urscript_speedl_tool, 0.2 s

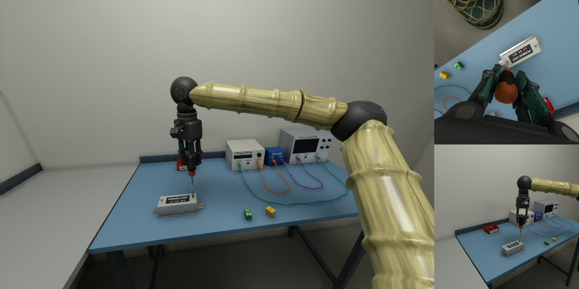R -94 265 488, 1 100 0, -79 0 61, 31. Base. Camera 483, 0 39 92, 100 0 0

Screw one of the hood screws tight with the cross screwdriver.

speedl(in_tool([0.003, 0.001, 0.000, 0.00, 0.01, 2.05]), a=5)
rq_move(205)
set_base([0.000, 0.000, 0.00])
